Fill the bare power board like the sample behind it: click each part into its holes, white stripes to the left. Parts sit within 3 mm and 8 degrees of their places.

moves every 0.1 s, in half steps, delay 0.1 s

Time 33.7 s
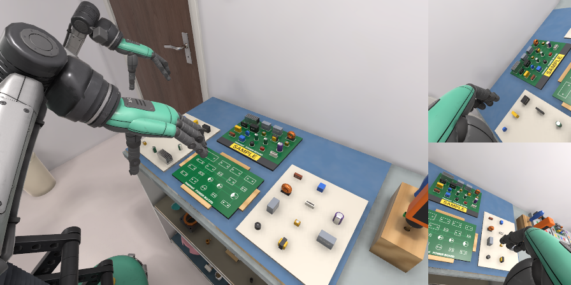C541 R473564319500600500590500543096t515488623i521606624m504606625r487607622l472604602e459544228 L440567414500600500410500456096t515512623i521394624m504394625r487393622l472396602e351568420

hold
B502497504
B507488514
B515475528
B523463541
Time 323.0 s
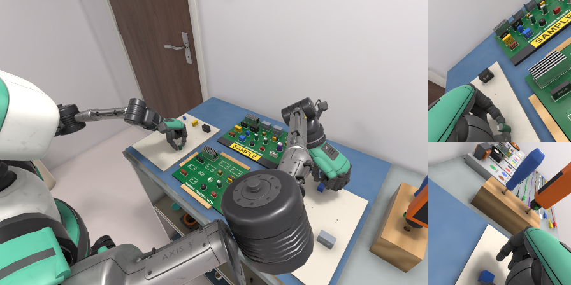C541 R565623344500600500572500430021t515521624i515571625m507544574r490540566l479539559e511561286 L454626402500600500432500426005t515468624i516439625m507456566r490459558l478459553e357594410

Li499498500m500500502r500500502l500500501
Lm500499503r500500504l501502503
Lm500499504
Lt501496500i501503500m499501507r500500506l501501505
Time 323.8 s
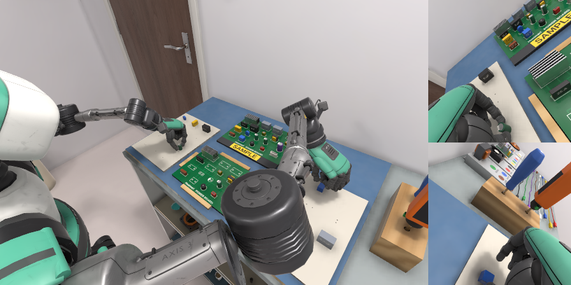C541 R565623344500600500572500430021t515521624i515571625m507544574r490540566l479539559e511561286 L454626402500600500432500426003t515466625i516440626m506457574r490459566l479461559e357594410

Lt501493497i501508497m500500498r500500498l500500499
Lt501488495i502512495m500500497r500500497l500500497
Lt501487495i502513495m500500497l501500497
Lt501487496m500500497r500500497
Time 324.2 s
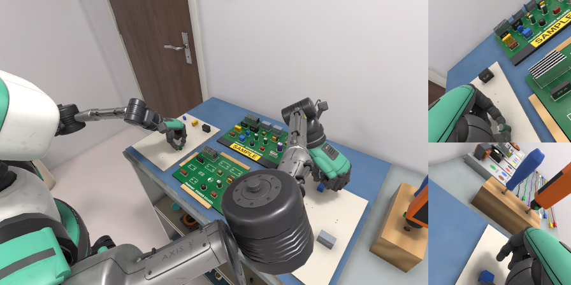C541 R565623344500600500572500430021t515521624i515571625m507544574r490540566l479539559e511561286 L454626402500600500432500426001t515465624i516441625m506457572r491459564l479461558e357594410

Lm500500497r499500497l501499498
Lm500500497l500500498
Lm500500497r500500497l500500498
Lm500500497l500500498
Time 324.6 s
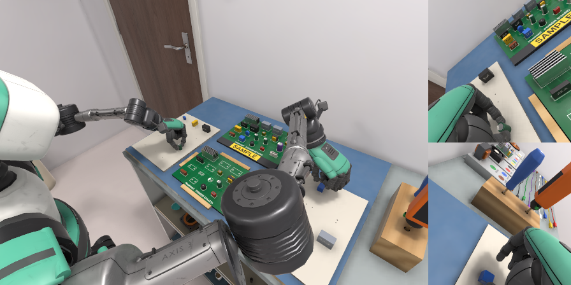C541 R565623344500600500572500430021t515521624i515571625m507544574r490540566l479539559e511561286 L454626402500600500432500426001t515465624i516441625m506456568r490459560l479460555e357594410

Lm500500497r500499497l500499498
hold
Lm500500497r500499498l500499498
hold
Lm500499498r500499498
L500492500
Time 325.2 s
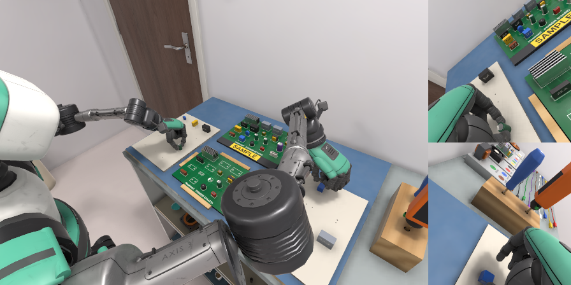C541 R565623344500600500572500430021t515521624i515571625m507544574r490540566l479539559e511561286 L454626402500600500432500426001t515465624i516441625m506456564r490458557l478459552e357594410

L500482500
L501468498
L499462497
L498464499
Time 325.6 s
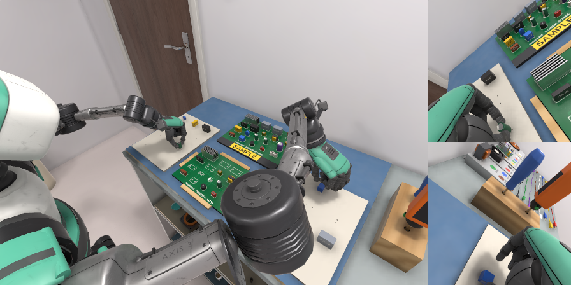C541 R565623344500600500572500430021t515521624i515571625m507544574r490540566l479539559e511561286 L454622402500600500432501426001t515465624i516441625m506455563r490458556l478459551e358593410

L499472502
L500484500
hold
hold
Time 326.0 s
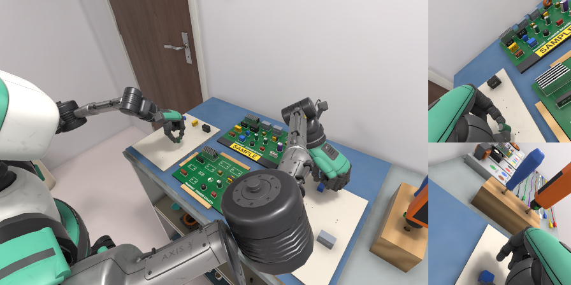C541 R565623344500600500572500430021t515521624i515571625m507544574r490540566l479539559e511561286 L454617401500600500432500426001t515465624i516441625m506455563r490458556l478459551e359592410

hold
L513498484
L528498462
L553500430503496499500e583504495
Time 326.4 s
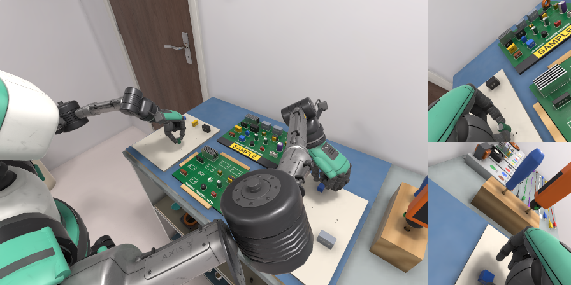C541 R565622344500600500572500430021t515521624i515571625m507544574r490540566l479539559e511561286 L457617398500600500432500426001t515465624i516441625m506455563r490458556l478459551e363592410

L570500405503492499500e615504484
L581500393503488499500e636504470
L582502389503486499500e640504454
L580508390503484499500e632482447
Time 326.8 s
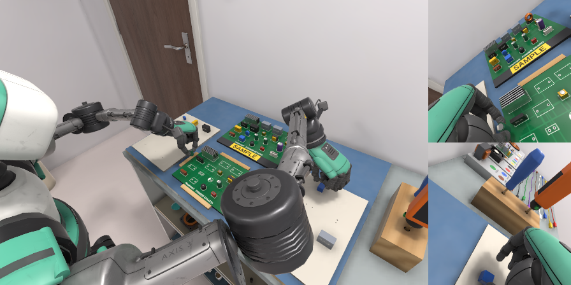C541 R566623344500600500572500430021t515521624i515571625m507544574r490540566l479539559e511561286 L472617377501600501438502421001t515465624i516441625m506455563r490458556l478459551e389593404

L573514400504484497500e615452450
L547526432503488499500e573450465
L524532465501494498500e536468482
L508522488e510486494
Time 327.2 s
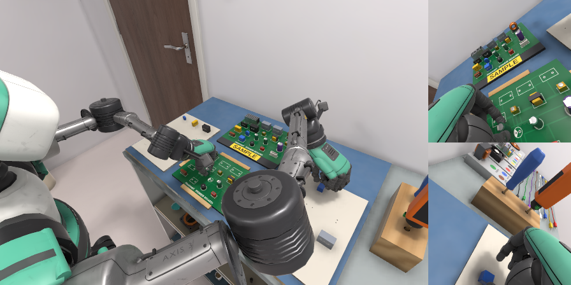C541 R566623344500600500572500430021t515521624i515571625m507544574r490540566l479539559e511561286 L484622362501600503445504416001t515465624i516441625m506455563r490458556l478459551e406585397

hold
L500498500500500500500
hold
hold
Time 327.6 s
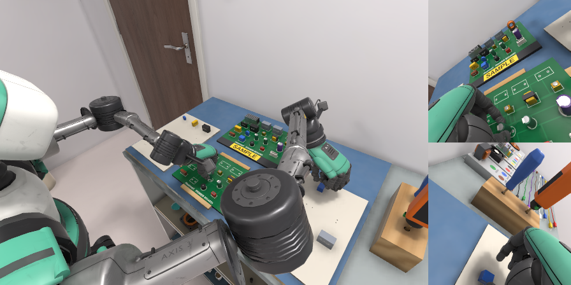C541 R565623344500600500572500430021t515521624i515571625m507544574r490540566l479539559e511561286 L484623362501600503446504416001t515465624i516441625m506455563r490458556l478459551e406584396

L499502502497500501500
L497504501496500503500e498490504
L498504499e498482504
L500504500e499482502
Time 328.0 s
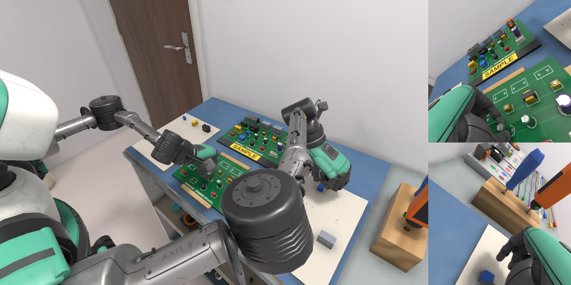C541 R565623344500600500572500430021t515521624i515571625m507544574r490540566l479539559e511561286 L484624362500600502445502416001t515465624i516441625m506455563r490458556l478459551e406583397

L500504500e499490502
L500506500
L500508500
L500510500
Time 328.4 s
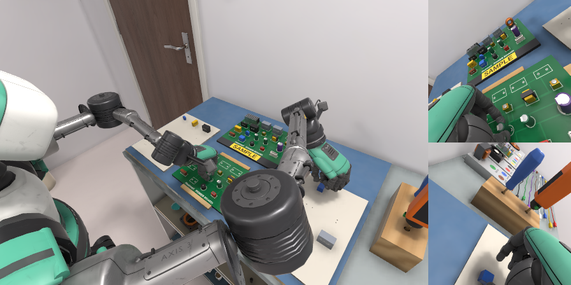C541 R565623344500600500572500430021t515521624i515571625m507544574r490540566l479539559e511561286 L484625362500600502445502416001t515465624i516441625m506455563r490458556l478459551e406581397

hold
hold
hold
L497510501t501486495i502514495m500500499r499499500l500499500
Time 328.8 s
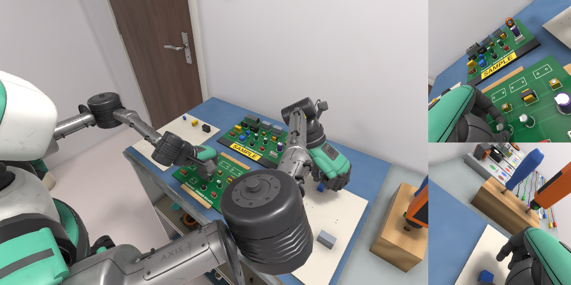C541 R565622344500600500572500430021t515521624i515571625m507544574r490540566l479539559e511561286 L484625362501600502445502416001t515465624i516441625m506455563r490458556l478459551e406582397

L497512501t502482494i503517493
Li503518493
L499512502
hold
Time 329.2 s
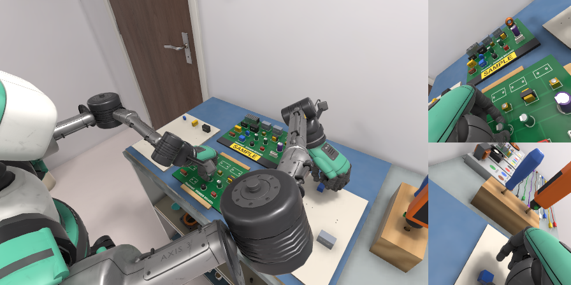C541 R565622344500600500572500430021t515521624i515571625m507544574r490540566l479539559e511561286 L484625362501600502445502416001t515464624i516442625m506455563r489457556l478458551e406582397

hold
L498514499t503480493i504520492
L498516499t503478492i504522491
L497518501t503478491
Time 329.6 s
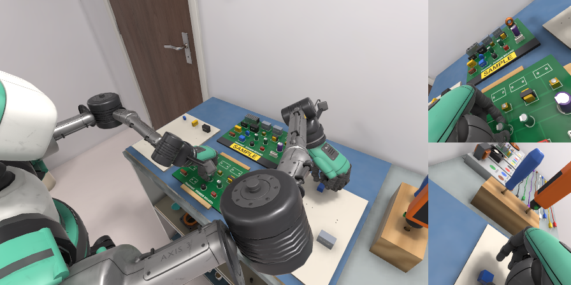C541 R565622344500600500572500430021t515521624i515571625m507544574r490540566l479539559e511561286 L484626362501600502445502416001t515464624i519442625m506455563r489457556l478458551e406582397

Li501523490
hold
hold
L497518501t503476490i504526488
L497522501
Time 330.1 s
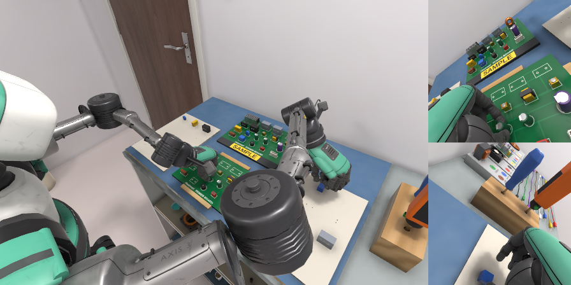C541 R565622344500600500572500430021t515521624i515571625m507544574r490540566l479539559e511561286 L484626362501600502445502416000t515464623i516441625m506455562r489457556l478458551e406582397

L497524501
L497526501t503475490
hold
hold
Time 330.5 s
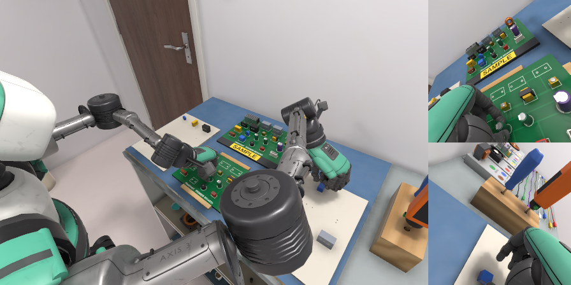C541 R565622344500600500572500430021t515521624i515571625m507544574r490540566l479539559e511561286 L484627361502600502445503416000t514463623i516441625m506455562r489457556l478458551e406583397

hold
L497512501t503478491i504523490
L499504502t503480492i504521491
L499502502t503481493i504520492
Lt502482493i500519492
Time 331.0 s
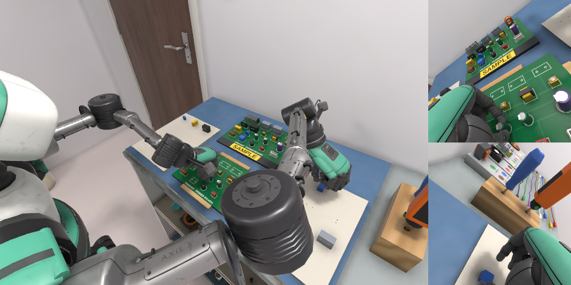C541 R565623344500600500572500430021t515521624i515571625m507544574r490540566l479539559e511561286 L484627361500600502445502416000t515460622i524449623m506455562r489457556l478458551e406583397

Lt502486495i494509496
hold
Lt506494499i500501500
L500502504t505501501i499495502m500500503r500501502l501501501
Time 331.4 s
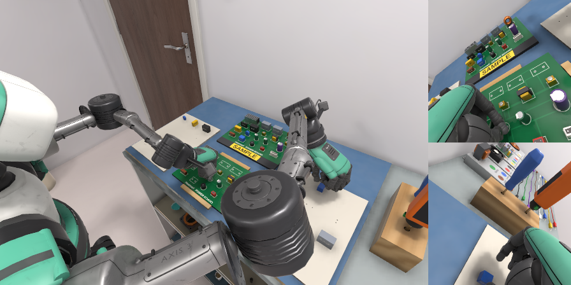C541 R565622344500600500572500430021t515521624i515571625m507544574r490540566l479539559e511561286 L483627361500600502445502416000t511451619i519458619m506455563r489457556l478458551e406583397

L503500499t505513504i498484505m500501506r500501505l500501504
L502496496t505521505i497477506m500501510r501503508l500501505
Lt505521505i496477506l500501504
Lm500500506r500501504
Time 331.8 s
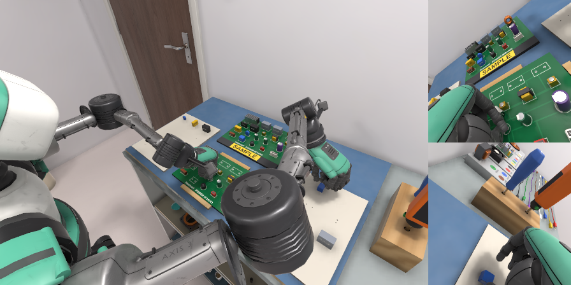C541 R565622344500600500572500430021t515521624i515571625m507544574r490540566l479539559e511561286 L484626361500600502445502416002t513466623i516441624m506456572r490460563l478459556e406583397

L500498500r500500502l500500502
Li500498500r500500502l500500502
hold
Lt500502500
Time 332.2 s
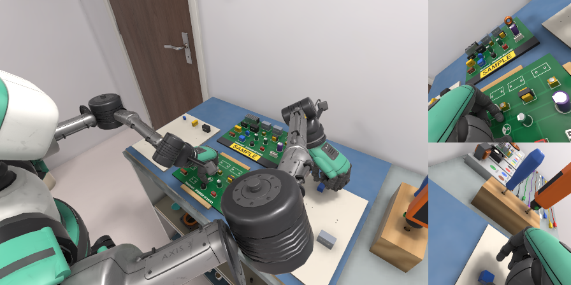C541 R566623344500600500572500430021t515521624i515571625m507544574r490540566l479539559e511561286 L484626362500600502445502416012t515472624i515434625m506456574r490460566l478460558e406583397

Lt501502500l501501501
Lt501503500
hold
hold
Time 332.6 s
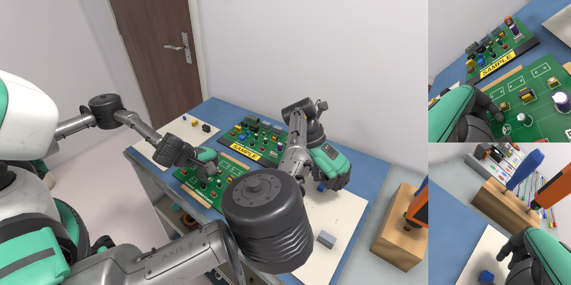C541 R565623344500600500572500430021t515521624i515571625m507544574r490540566l479539559e511561286 L484626362500600502445502416012t515472624i515434625m506456574r490460566l479461559e406583397

hold
L498492499
L497482501t501504501
L496470500
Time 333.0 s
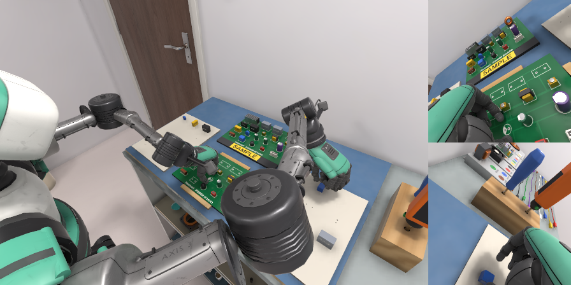C541 R566623344500600500572500430021t515521624i515571625m507544574r490540566l479539559e511561286 L484625362500600502445502416014t516474624i515434625m506456574r490460566l479461559e406582397

L493466501t500500501e497466505
L488464501e494452508
L485464504t499498500e489460508
L484472501e490474506
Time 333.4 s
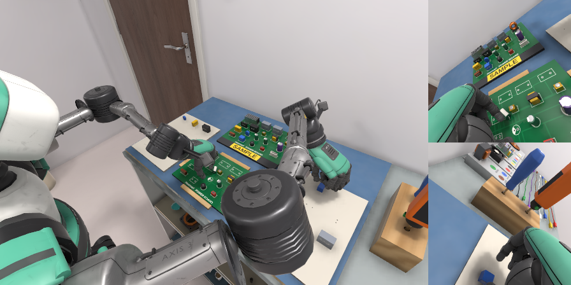C541 R566623344500600500572500430021t515521624i515571625m507544574r490540566l479539559e511561286 L482617362501600502445502416014t516474625i515434625m506456574r490460566l479461559e405575398

L486480502e491478504
hold
L497496501
hold
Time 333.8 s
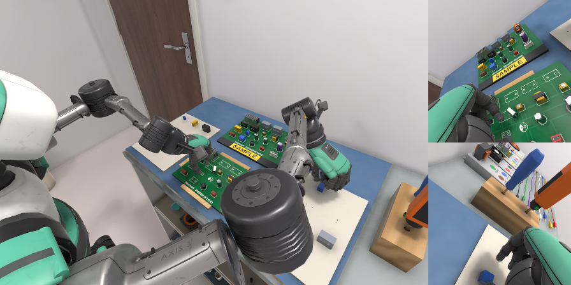C541 R565623344500600500572500430021t515521624i515571625m507544574r490540566l479539559e511561286 L480615362500600502445502416013t515474625i515434625m506456574r490460566l479461559e404572399

hold
hold
R498494499 L500500500
R498488499e503510495 L500502500e499494497
R500482500e501514494 Le496488496
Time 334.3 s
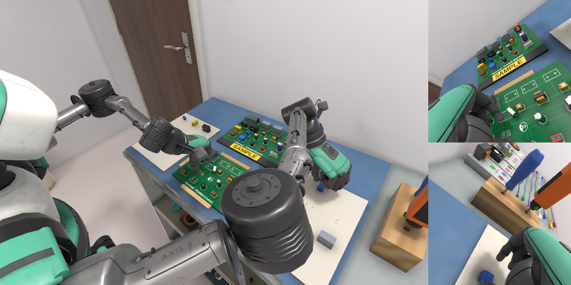C541 R565621344500600500572500430021t515521624i515571625m507544574r490540566l479539559e511562286 L480615362500600502445502416013t515474625i515434625m506456574r490460566l479461559e404572399

R501478498e497506496 Le494482495
R499474497e494496499 Le493480492
R498470499501500498500e491492500 Le491478491
R497464501e487486503 L500502500e490474488
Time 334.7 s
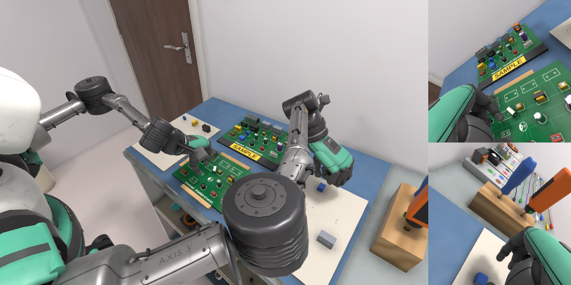C541 R565616344500600500572500430021t515521624i515571625m507544574r490540566l479539559e510562286 L480615362500600502445502416013t515474625i515434625m506456574r490460566l479461559e402567397

R498464499e484482505 Le488472487
R498462499e482478509 L498502499e488468487
R500458500e479474510 Le489466486
R500458500e479472512 Le489468486
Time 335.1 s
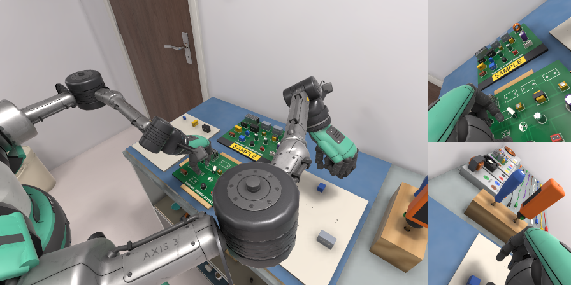C541 R565607344500600500572500430021t515521624i515571625m507544574r490540566l479539559e506557287 L480615362500600502445502416013t515474625i515434625m506456574r490460566l479461559e400561395

R499456502e479470512 Le490468484
R498458499500500500500e479470512 Le492468485
R498458499e478468513 Le492470485
R500458500e475466514 Le492470485
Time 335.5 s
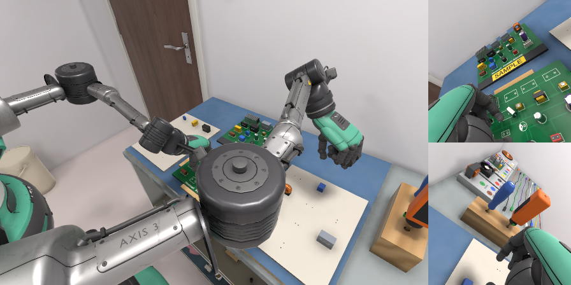C541 R565598344500600500572500430021t515521624i515571625m507544574r490540566l479539559e502550290 L480615362500600502445502416013t515474625i515434625m506456574r490460566l479461559e398554391

R499460502e473464518 L498498499e495468484
R499464502500500500500e473466518 Le494470486
R499466502e476470517 Le496474487
R500470500e479474514 L500500500e496480489
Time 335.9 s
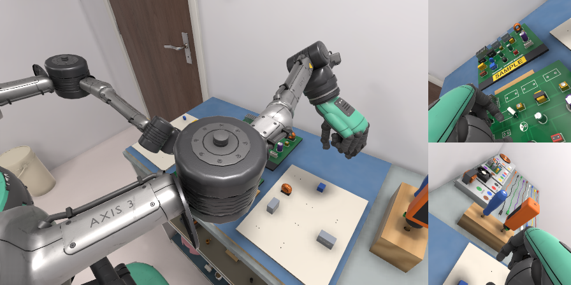C541 R565590344500600500572500430021t515521624i515571625m507544574r490540566l479539559e496543293 L480615362500600502445502416013t515474625i515434625m506456574r490460566l479461559e397548388

R500474500e481476515 Le496482489
R500478500e482480513 L500498500e497484492
R500484500500500500500e485484513 Le498486495
R500490500e488492510 L498498499
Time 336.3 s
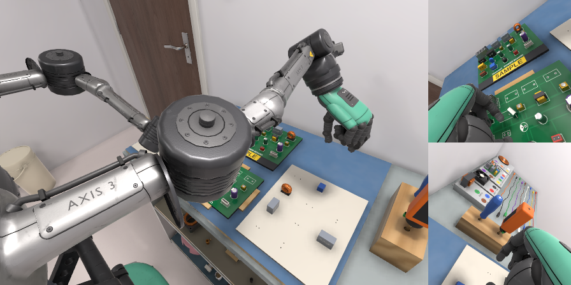C541 R565586344500600500572500430021t515521624i515571625m507544574r490540566l479539559e492539296 L480615362500600502445502416013t515474625i515434625m506456574r490460566l479461559e397545386

hold
hold
hold
hold
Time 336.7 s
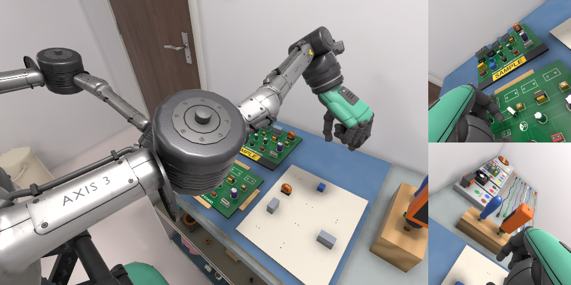C541 R566585344500600500572500430021t515521624i515571625m507544574r490540566l479539559e492539297 L480615362500600502445502416013t515474625i515434625m506456574r490460566l479461559e397544386

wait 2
Lt500501500i499497501
Lt500510501i499487502
Lt500524501i499473501
Lt500533499i500467498
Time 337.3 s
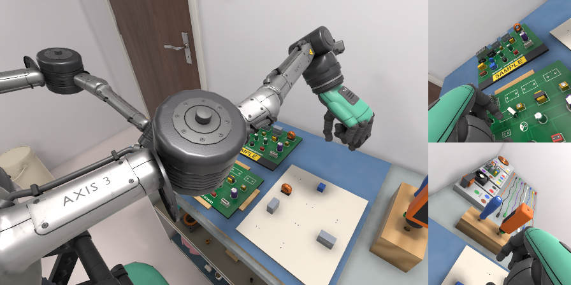C541 R566585344500600500572500430021t515521624i515571625m507544574r490540566l479539559e492539297 L480615362500600502445502416029t515483626i514421628m506456574r490460566l479461559e397544386

Lt500530497i501473496
hold
Lt500508498
hold
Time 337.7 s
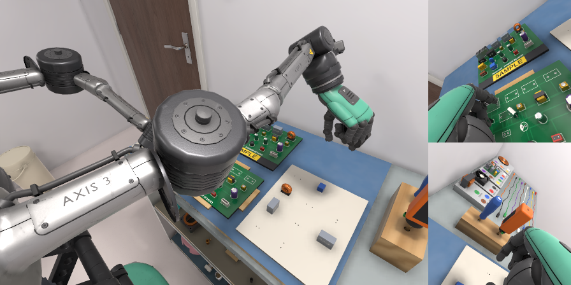C541 R566585344500600500572500430021t515521624i515571625m507544574r490540566l479539559e492539297 L480615362500600502445502416072t515512623i515394624m506456574r490460566l479461559e397544386

Lt501500500i500501500
L500500500498504499500t500494502i500506502
L501498503498510499500t500489502i500511502
L504500506496518498500t500486501i500515500
L506502510495528497500t500488499i500512497
